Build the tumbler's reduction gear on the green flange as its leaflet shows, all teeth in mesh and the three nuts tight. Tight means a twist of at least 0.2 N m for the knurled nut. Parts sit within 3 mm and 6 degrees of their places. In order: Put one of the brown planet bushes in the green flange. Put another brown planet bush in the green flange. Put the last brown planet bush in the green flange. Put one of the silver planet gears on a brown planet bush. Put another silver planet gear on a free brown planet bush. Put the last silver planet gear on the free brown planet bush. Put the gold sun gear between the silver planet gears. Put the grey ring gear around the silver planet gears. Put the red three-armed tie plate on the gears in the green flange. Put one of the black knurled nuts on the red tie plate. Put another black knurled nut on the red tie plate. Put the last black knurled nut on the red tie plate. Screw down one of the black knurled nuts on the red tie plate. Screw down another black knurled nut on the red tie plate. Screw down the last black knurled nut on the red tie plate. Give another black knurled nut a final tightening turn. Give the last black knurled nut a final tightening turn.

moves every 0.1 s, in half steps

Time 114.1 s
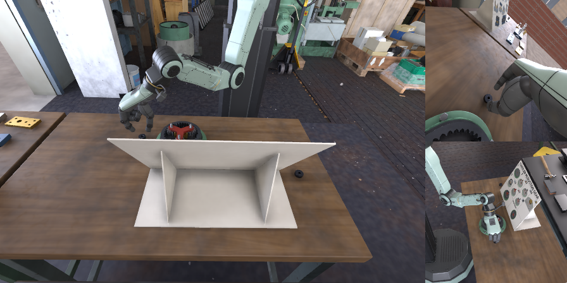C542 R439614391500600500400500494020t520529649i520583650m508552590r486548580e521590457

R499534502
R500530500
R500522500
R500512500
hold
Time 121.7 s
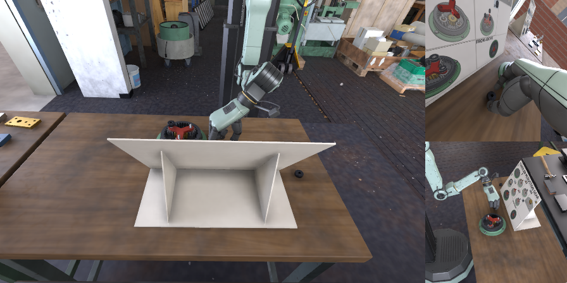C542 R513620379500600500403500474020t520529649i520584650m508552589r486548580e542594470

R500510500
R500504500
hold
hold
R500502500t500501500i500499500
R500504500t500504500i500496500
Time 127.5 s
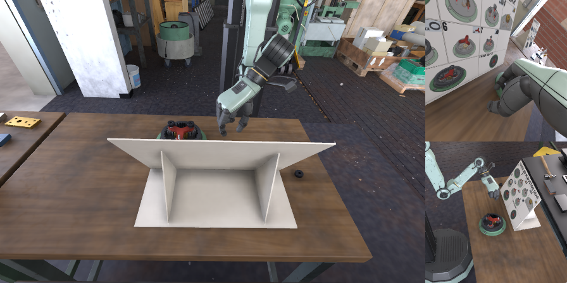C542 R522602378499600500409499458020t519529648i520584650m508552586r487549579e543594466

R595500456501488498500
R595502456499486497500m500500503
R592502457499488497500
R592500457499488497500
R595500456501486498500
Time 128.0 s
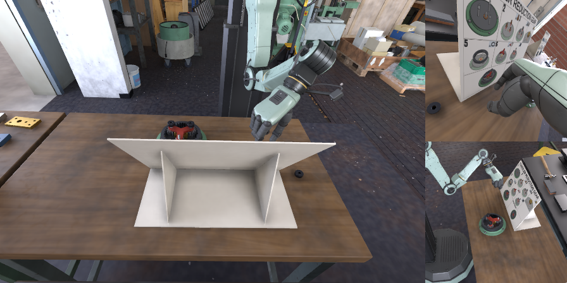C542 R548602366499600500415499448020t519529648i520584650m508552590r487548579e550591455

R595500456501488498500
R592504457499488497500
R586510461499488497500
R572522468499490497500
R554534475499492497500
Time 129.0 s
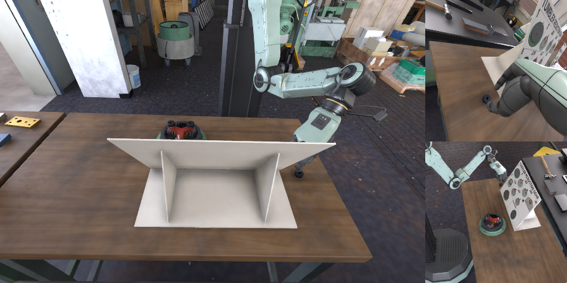C542 R574611354499600500423500437020t519529648i520584650m508552590r487548579e560588447

hold
R498514499
R498528499
R498534499
R500532500501500498500
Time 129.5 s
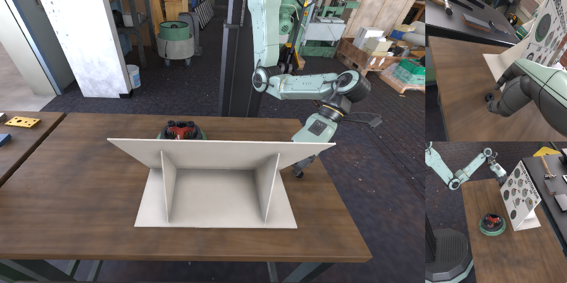C542 R574617354500600500423500437020t519529648i520584650m508552590r487548579e559588448

R500528500
R498520499
R500510500
hold
R500500500
hold
Rt500501500i500498500
R500502500t500504500i501495500
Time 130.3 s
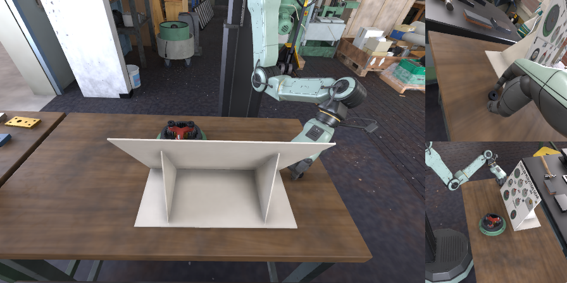C542 R574621354500600501423501437020t519529648i520584650m508552590r487548579e558589450

R500504500i501494500
Rt500504500i501494500
Rt500503500i500495500
Rt500503500i500495500
Rt500503501i500499500
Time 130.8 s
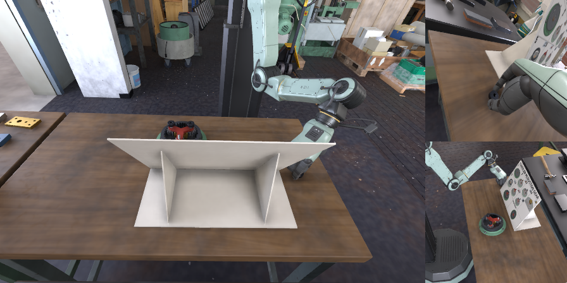C542 R574622354500600501423501437012t519533648i521577651m508552590r487548579e558589450

Rt500504499i501494498m500500499
Rt501509498i502489497m500500496r500500497
Rt501514495i502484495r500500496
Rt501514496i502486496m500500496
Rt501515496i502485496m500500496r500500497
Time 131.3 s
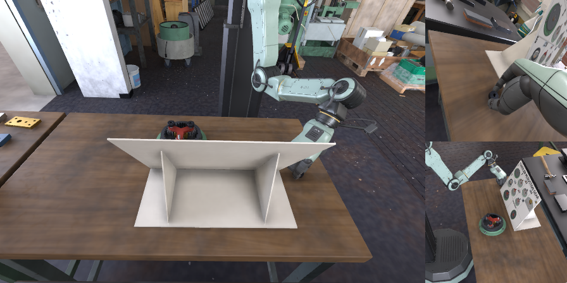C542 R574622354500600501423501437010t520535648i521574650m508552586r487548576e558589450

Rm500500496r500500497
Rm500500496r500500497
Rm500500496r500501497
R500498500m500500496r500501497
R500480500
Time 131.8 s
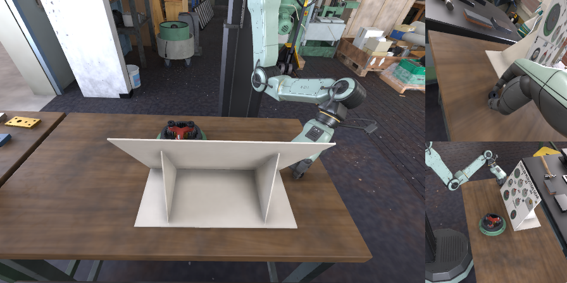C542 R574622354500600501423501437010t520535648i521574650m508553580r487549571e558589450

R497456501m500500497r500501497
R490436502
R478424506m500501498r500501498
R453430513
R427448519500500500500m500501499r500502499
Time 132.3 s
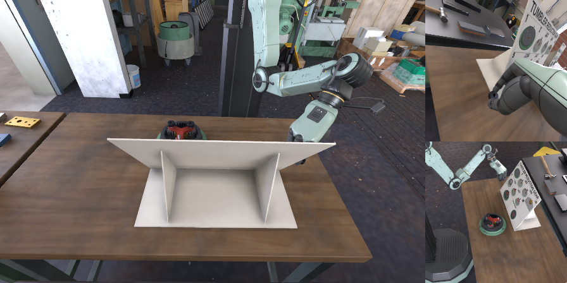C542 R569605355501600500423500437010t520535648i521574650m508553576r486550568e558588447

R410472522
R403490524
R402498526
R402500526
R402500526
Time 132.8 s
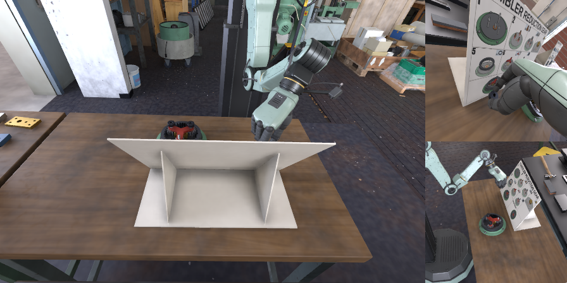C542 R542601362501600500423501437010t520535648i521574650m508554576r486552568e548591454

R401500527
R401500527
R402500526
R402500526
R402500526
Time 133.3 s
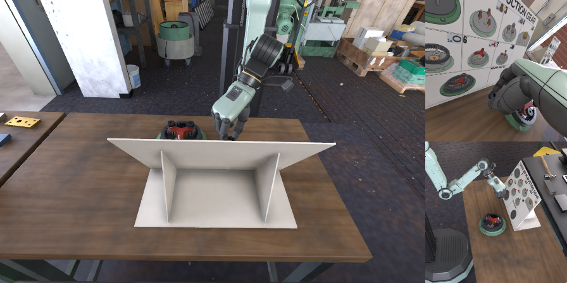C542 R514601369501600500423501436010t520535648i521574650m508554576r486552568e541593462

R402500526
R402500526
R405500525
R407502523
R420502520
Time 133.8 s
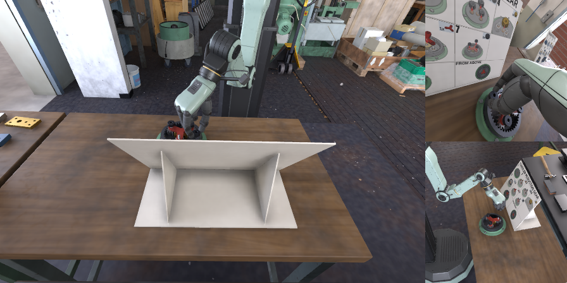C542 R487601376501600500423501436010t520535648i521574650m508554576r486552568e535593463

R434504517
R451508514
R466510509
R483506504
R496502500
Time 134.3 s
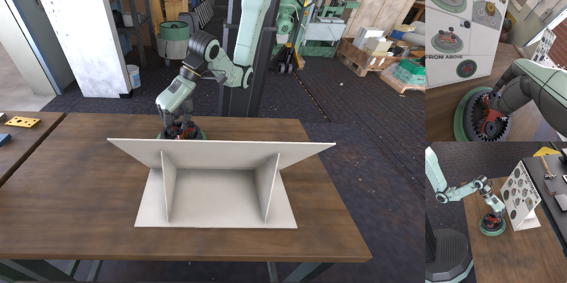C542 R475603379501600500423501437010t520535648i521574650m508554576r486552568e532593464

hold
hold
R502502501
R500504500
R500508500
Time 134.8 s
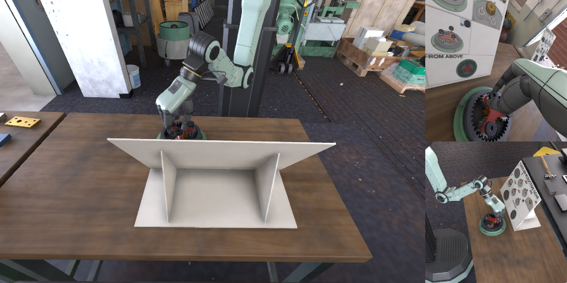C542 R475604379501600500423500437010t520535648i521574650m508554576r486552568e532593464

R500512500
R500514500
R500516500
hold
R500502500
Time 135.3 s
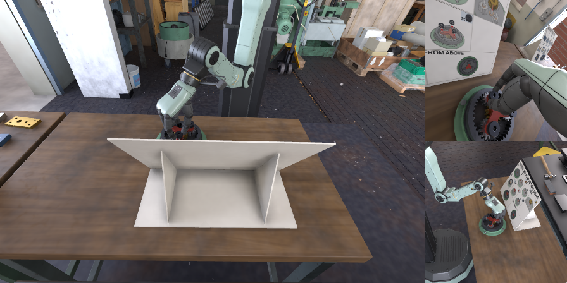C542 R475607379500600500423500437010t520535648i521574650m508554576r486552568e533593466

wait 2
R500504500t501511497i502489496
Rt500504499i500496499
Rt500499500i500501500
R500500500
R500492500t500499500i500501500
R500482500t500499500
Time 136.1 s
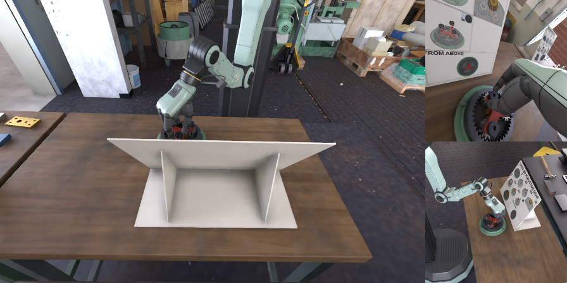C542 R475606379501600500423500437013t519533648i521576650m508554576r486552568e533593465

R500472500t500497500i499502500
R500472500t500494500i499508500m500499503r500498503
R500484500t500495500m500500505r500497507
Rt500498500m500499509r500497508
Rm500499509r500498508
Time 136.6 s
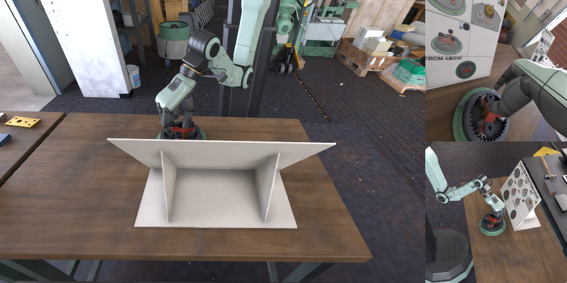C542 R475602379501600500423500437022t519528648i520584650m509553583r487549575e532593463

Rm500498505
Rt500499500i500501499m499499504r500500504
Rt500495500i500504499m499500503
Rt500492501i499508500
Rt500489500i499511500m500501502
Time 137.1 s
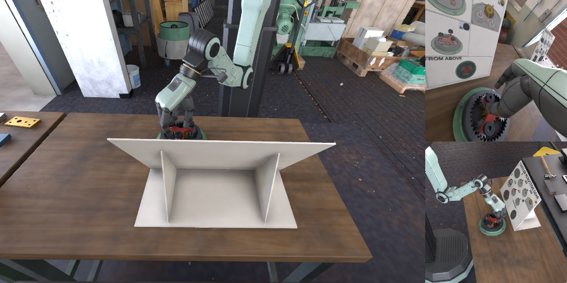C542 R475602379501600500423500437029t519523649i520590650m508552589r487549580e532593463

Rt500489500i499511500
Rt500488500i500511500
Rt500488500i500511500
Rt500488500i500511500
Rt500489500i500511500
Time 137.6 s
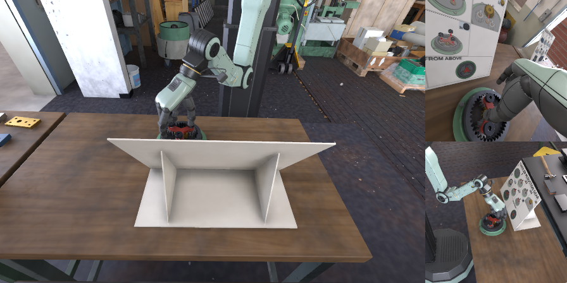C542 R475602379501600500423500437056t519505649i519608650m508552590r487549580e532593463

Rt500489500i500511500
R501498503500494500500t500489500i500511500
R501500509500482500500t501489499i501508499
R500500515500470500500t501491498i501508498
R501500518500466500500t500495499
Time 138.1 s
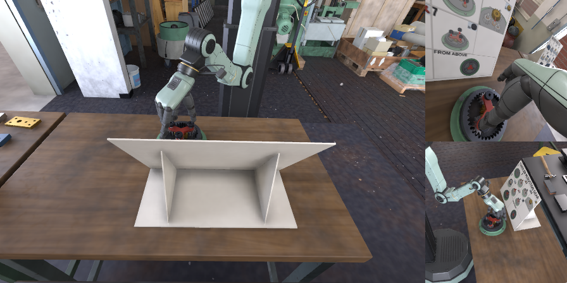C542 R475602382500600500434500425078t520489648i520619650m508552590r487549580e532593465

R501502518500466500500i500506498
R502502516500466500500t500499500
R502502516500466500500
R501502518500466500500
R499504517500466500500
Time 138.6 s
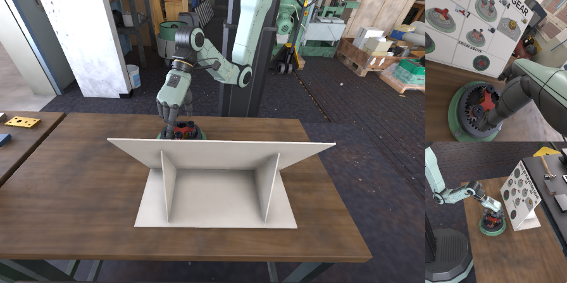C542 R476602387499600500462500407081t520487647i520621650m508552590r487549580e531593468

R500504515500466500500
R501506513501466498500
R501508513501466498500
R500514511500472500500
R500526504500486500500
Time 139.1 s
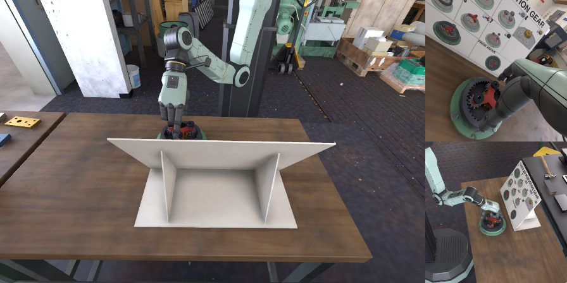C542 R476605390499600500491500400081t520487647i520621650m508552590r487549580e528593468

R502528501
R502516501
hold
Ri500504499
Ri500505498
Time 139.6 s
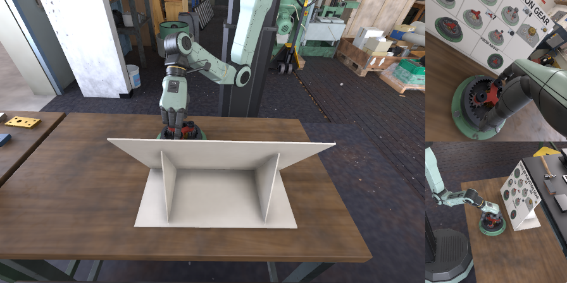C542 R476608390500600500491500400082t520487647i520624649m508552590r487549580e530594470

R496500509i500504499
R491500531i500501500
R487500545501500498500
R491500542i500495502
R498502536i501490504
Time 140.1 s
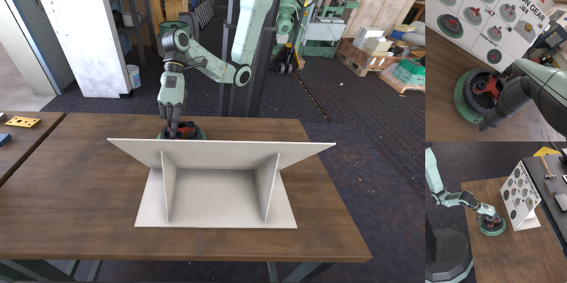C542 R473608398500600500490500400086t520487647i517631646m508552590r487549580e531594472

R507502529i503490504
R516500520i504492503
R519500510
R521502502i500502500
R522500490i499504499
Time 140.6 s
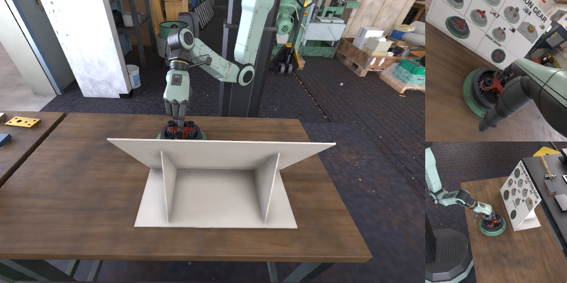C542 R477608401500600500491500400081t520487647i520622649m508552590r487549580e534594475

R519500480
R516500472
R508502466i501508498
R497502466i501513496
R484502471i499518494
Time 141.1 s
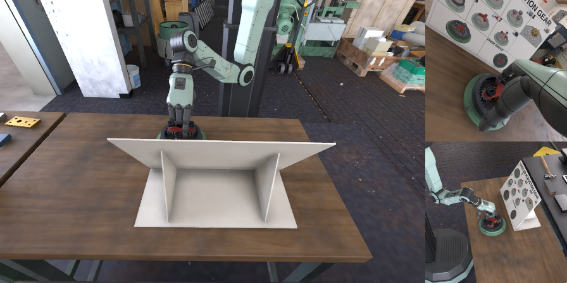C542 R480608395501600501492501400079t520487647i523618651m508552590r487549580e534594473

R472500484i497516494
R467498501i497514494
R468498514i496509496
R474500526i495502499
R483502530i494496501
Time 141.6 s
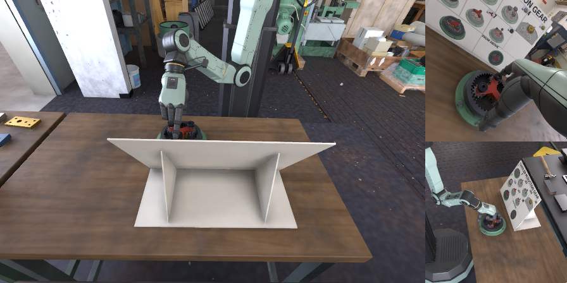C542 R474608396500600500492500400090t520487647i521640642m508552590r487549580e530594471

R495502528i494490504
R503500528i497486506
R510500522i500485506
R518502514i503487506
R523502503i503493503
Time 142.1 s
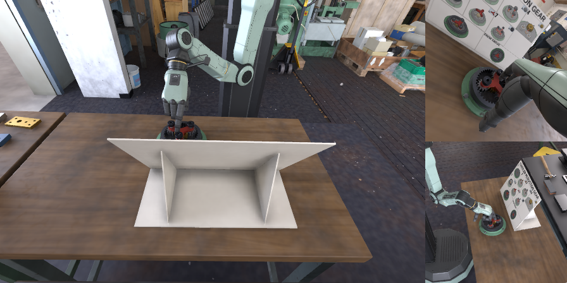C542 R476608402500600500491500400082t520487647i517623649m508552590r487549580e534594475

R524500491i503500501
R521500481i502503499
R514500473
R505500467i502509497
R497500466i501514496
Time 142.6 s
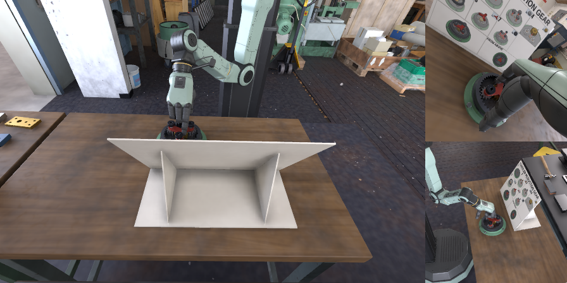C542 R480608396501600501491501400076t520487647i522611652m508552590r487549580e534594474

R486502472i500520494
R472500484i497521493
R467498501i497515494
R471498516i496506497
R479500524i496499500
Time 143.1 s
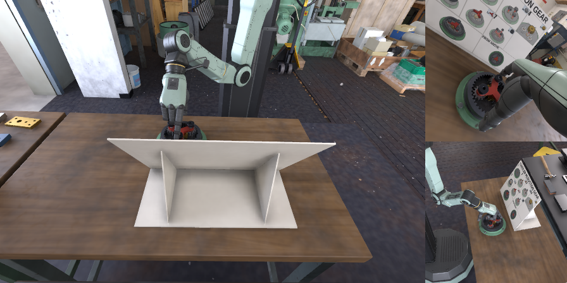C542 R475608395501600500492500400089t520487647i521638643m508552590r487549580e531594471

R487500525i496494502
R495502526i497490504
R502502527i500487505
R509502524i502486506
R520500515i504488505
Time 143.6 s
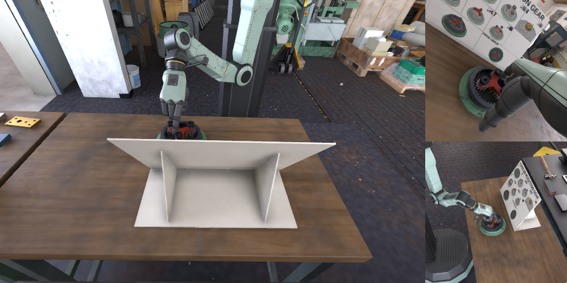C542 R475608402500600500491500400083t520487647i517626648m508552590r487549580e533594474

R525500502i503495503
R524500489i502500500
R519502480i501502500
R514500473i501505499
R507500468i501509498
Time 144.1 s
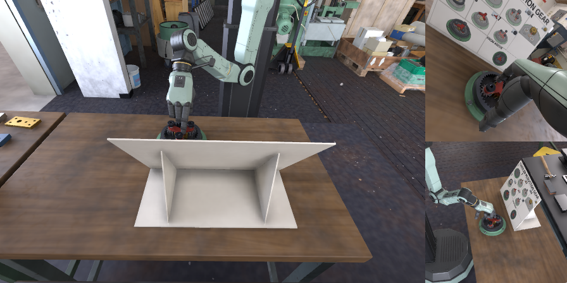C542 R480608398500600500491501400077t520487647i520614652m508552590r487549580e535594475

R495502465i501514496
R482502471i499517494
R473500486i497515494
R472498499i496509496
R481498505
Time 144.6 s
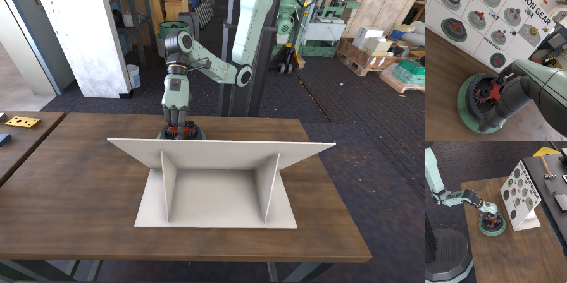C542 R477608393501600500493500400086t520487647i523633646m508552590r487549580e531594471

Ri495501499
Ri495497500
Ri495494502
R495502507i497493502
R489502515i499493503
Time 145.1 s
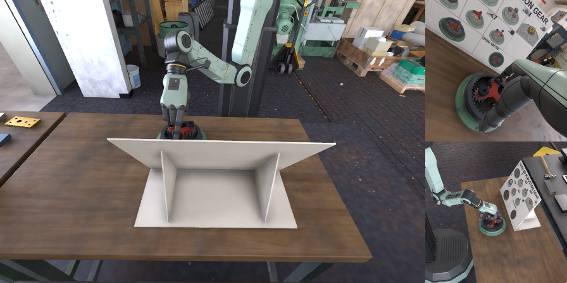C542 R476608394500600500492500400087t520487647i517633645m508552590r487549580e531594471

R485502524i500491503
R487502529i500490504
R496502531i502487505
R503502528i504488505
R511502520i504491504
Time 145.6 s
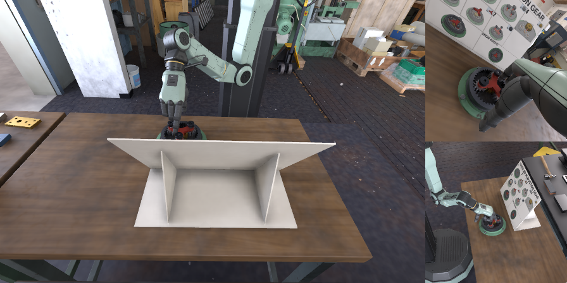C542 R474608401500600500491500400081t520487647i518621650m508552590r487549580e532594473

R517500512i502501500
R521500502i501504499
R521500492i500507498
R520500483
R516500472
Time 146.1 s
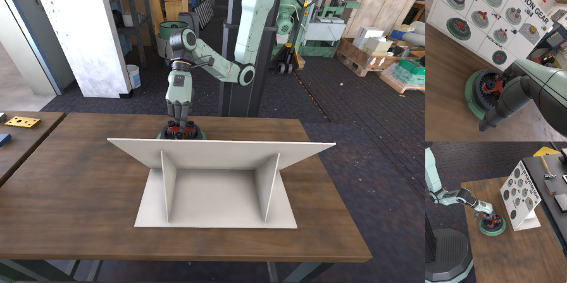C542 R480608400500600501491501400079t520487647i519617651m508552590r487549580e535595475

R508500466i501508498
R495502465i501513496
R482504471i500517495
R472502484i497517494
R469500502i497511495
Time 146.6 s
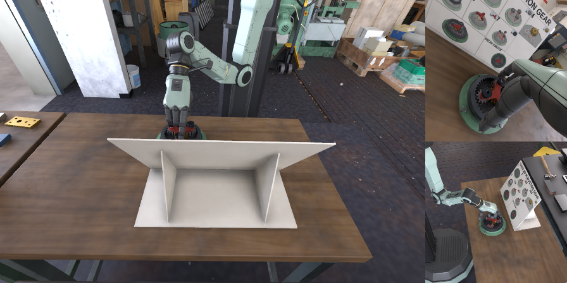C542 R478608393501600501492501400086t520487647i523632646m508552590r487549580e532594472

R471498516i496503498
R479498524i495498500
R486500527i495495502
R495502528i497492503
R503504528i500491504
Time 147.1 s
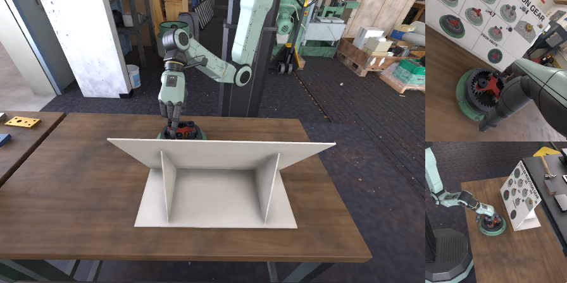C542 R473608399500600500491500400087t520487647i515634644m508552590r487549580e531594472

R509502524i502489505
R518502514i504489505
R523502503i504493503
R524500491i503499501
R519500480i501503499
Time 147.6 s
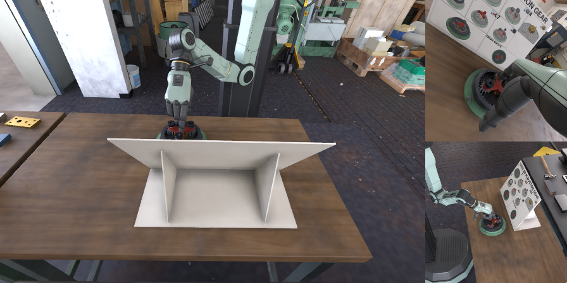C542 R479608400500600500491501400080t520487647i520619650m508552590r487549580e535595475

R514500473
R507500468i501509497
R497502466i500514496
R484504471i499519494
R471502486i497519493
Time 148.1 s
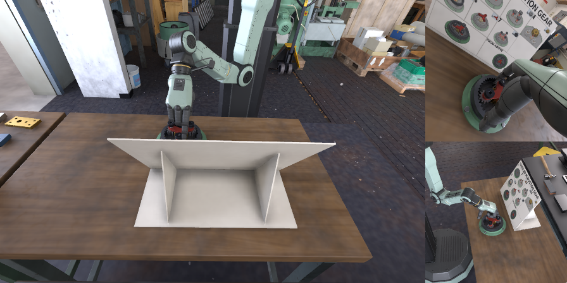C542 R480608394501600501493501400082t520487647i524624649m508552590r487549580e533594472

R467500501i496514494
R470498515
R475498524i495502499
R484502528i495497501
R495502528i496493503
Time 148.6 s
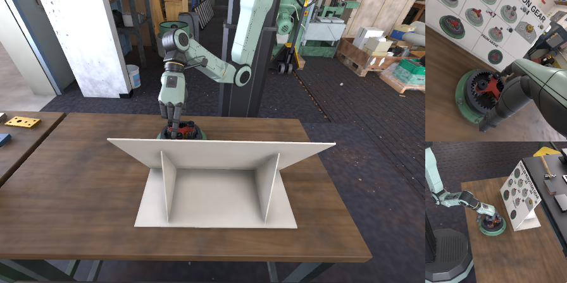C542 R474608398500600500492500400089t520487647i518637643m508552590r487549580e531594472

R502502527i498489504
R508502521i501488505
R518504514i502489505
R522502505i503493503
R524500491i504496502
